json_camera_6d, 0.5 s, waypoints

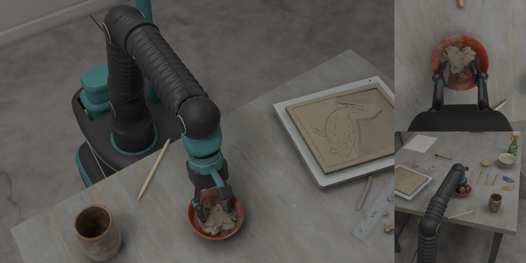R 36 168 880, 14 83 54, -91 32 -25, 46. Camera 1640, 0 -62 -79
{"arm": {"position": [0.036, 0.168, 0.880], "rotation": [0.383, 0.456, -0.804, -0.913, 0.321, -0.253], "gripper": 0.046}}

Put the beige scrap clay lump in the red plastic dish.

{"arm": {"position": [0.036, 0.172, 0.884], "rotation": [0.383, 0.463, -0.800, -0.913, 0.323, -0.250], "gripper": 0.064}}
